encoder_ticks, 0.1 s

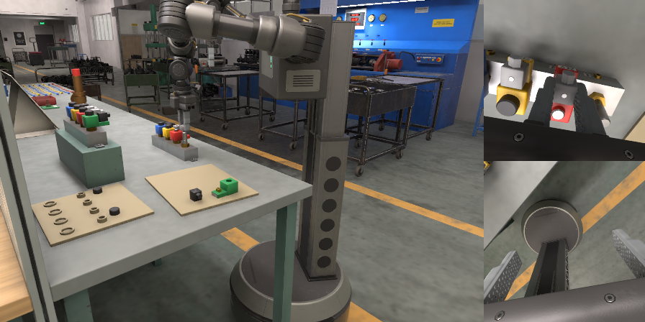R joints 127 34 -85 142 -79 38 -156, 335 -194 1163, 0 0 -100, 0 -100 0, 110. L joints 102 4 -110 106 -68 6 43, 450 37 947, 0 0 -100, -53 85 0, 23. Torso joints 760. Base. Camera 394 1306 1253, -12 -94 -33, -99 13 0
3496,2430,1076,3664,1154,2485,272,110,3209,2093,796,3256,1269,2120,2542,23,760,0,0,2048

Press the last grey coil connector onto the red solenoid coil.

3495,2429,1076,3664,1154,2484,271,110,3198,2091,789,3250,1274,2108,2537,0,760,0,0,2048
